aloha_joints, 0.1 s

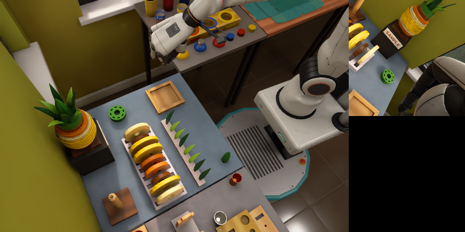R joints 36 -1 112 18 40 -76, 550 -276 237, 4 -24 -97, 99 12 1, 0, tips 21 53 176, 25 70 178, 9 62 96, -14 58 86, -31 56 78. Torso joints 461. Base. Camera 793 313 982, -22 -43 -88, -92 39 4
[0.621, -0.020, 1.960, 0.306, 0.702, -1.323, 0.00, 0.021, 0.053, 0.176, 0.025, 0.070, 0.178, 0.009, 0.062, 0.096, -0.014, 0.058, 0.086, -0.031, 0.056, 0.078, 0.461, 0.000, 0.000, 0.000]

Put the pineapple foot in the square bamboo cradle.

[0.594, -0.017, 1.957, 0.285, 0.689, -1.278, 0.07, 0.020, 0.042, 0.176, 0.023, 0.092, 0.181, 0.009, 0.062, 0.101, -0.014, 0.058, 0.089, -0.030, 0.056, 0.080, 0.461, 0.000, 0.000, 0.000]
